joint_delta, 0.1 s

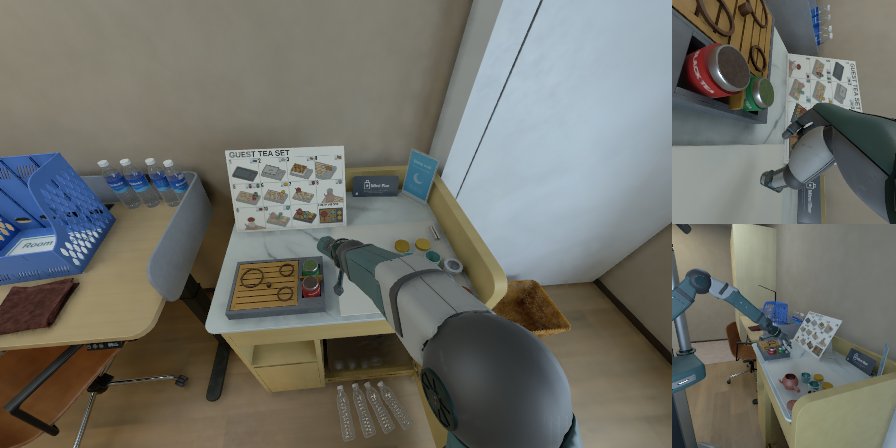R joints -77 38 93 0 -46, 228 664 85, 50 23 -84, -38 93 3, 40, tips 15 9 124, 15 84 125, 6 44 74. Torso joints 630. Base. Head 60 45. Camera -19 244 695, 35 62 -70, 87 -50 0

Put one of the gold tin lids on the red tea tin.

R548518459543554500t500500500i500500500m500500500 B500500500 E499500
